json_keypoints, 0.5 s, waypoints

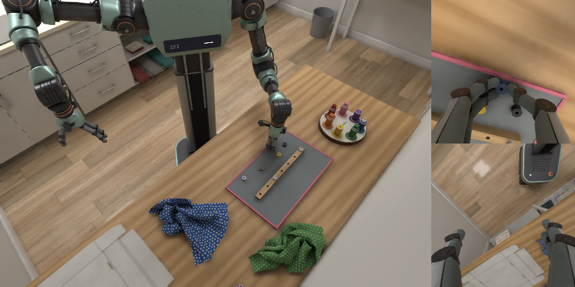R 415 -456 271, 0 0 -100, 0 100 0, 126, tips 0 -75 146, 12 74 147, -12 74 147. L 388 307 28, 0 0 -100, -81 59 0, 11, tips 0 14 145, 12 -14 146, -12 -14 147. Base. Camera 1115 -48 1056, -60 7 -80, 16 99 -3
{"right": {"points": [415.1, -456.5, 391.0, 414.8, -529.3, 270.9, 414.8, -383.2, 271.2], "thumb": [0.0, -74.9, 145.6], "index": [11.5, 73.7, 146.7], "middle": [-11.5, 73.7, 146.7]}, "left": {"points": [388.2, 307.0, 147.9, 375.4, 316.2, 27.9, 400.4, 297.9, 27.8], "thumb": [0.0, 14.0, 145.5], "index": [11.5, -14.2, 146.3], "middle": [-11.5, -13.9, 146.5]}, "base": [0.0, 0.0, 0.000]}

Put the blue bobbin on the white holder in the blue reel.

{"right": {"points": [415.0, -456.3, 391.2, 414.8, -529.3, 271.2, 414.7, -383.2, 271.2]}, "left": {"points": [399.2, 369.0, 186.1, 390.8, 374.9, 66.1, 406.9, 363.1, 66.1], "thumb": [0.0, 4.8, 142.1], "index": [11.5, -8.9, 144.8], "middle": [-11.5, -7.2, 143.6]}, "base": [-0.1, 0.1, 0.000]}
